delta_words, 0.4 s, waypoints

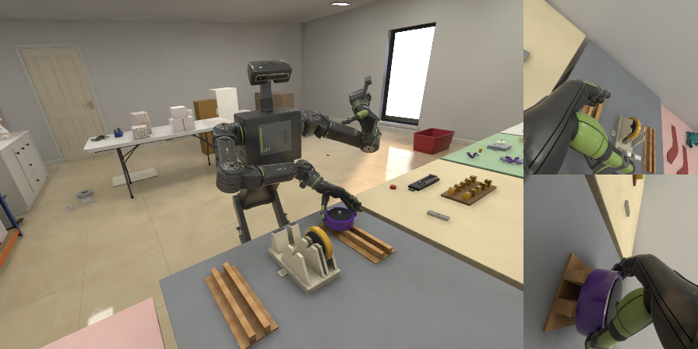R 252 523 787, 10 69 -72, 99 -1 14, 96, tips 17 -13 122, 21 98 125, 3 98 125, -12 116 117, -29 113 96. L 334 231 889, -70 28 -65, -71 -39 59, 96, tips 15 12 123, 21 -106 124, 4 -106 125, -13 -107 122, -28 -104 102. Base. Camera 580, -3 39 92, 100 7 0

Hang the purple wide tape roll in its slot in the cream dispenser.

R left 6 up 55 near 8 tipaway 4 cw 2 tipright 3 close 14t500526503i500485502m500482499r500500500l500500500 L right 0 tipaway 0 B500500500
